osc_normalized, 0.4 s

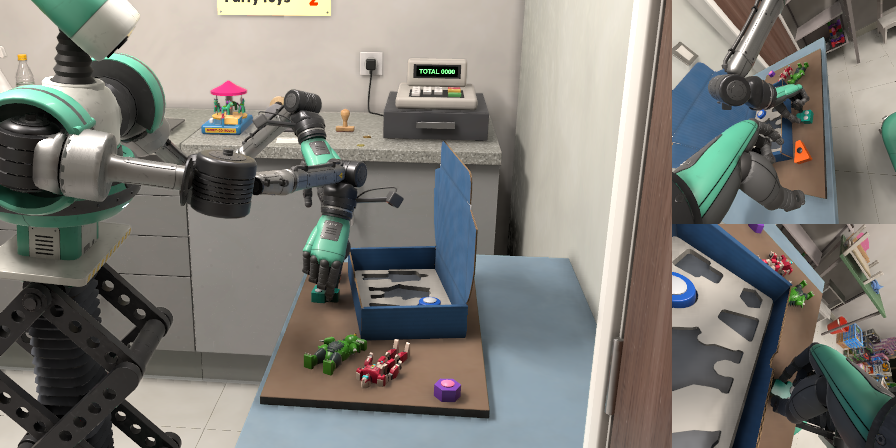R 479 26 38, -9 20 -98, -20 -96 -18, 11, tips 15 27 125, 15 62 126, 6 44 74, -10 40 66, -21 39 60. L 440 190 148, 0 0 -100, -46 89 0, 50, tips 15 -2 124, 15 -91 125, 6 -44 74, -10 -40 66, -21 -39 59. Camera 561 -1397 654, -5 95 -32, 100 5 0

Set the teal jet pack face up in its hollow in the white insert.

[0.000, 0.000, 0.000, 0.000, 0.000, 0.000, 1.00, 0.013, 0.156, -0.056, 0.025, -0.141, -0.066, 0.000, 0.000, -0.020, 0.000, 0.001, -0.014, 0.001, 0.001, -0.020, 0.000, 0.000, 0.000, 0.000, 0.000, 0.000, -0.05, 0.000, 0.000, 0.000, 0.000, 0.000, 0.000, 0.000, 0.000, 0.000, 0.000, 0.000, 0.000, 0.000, 0.000, 0.000]
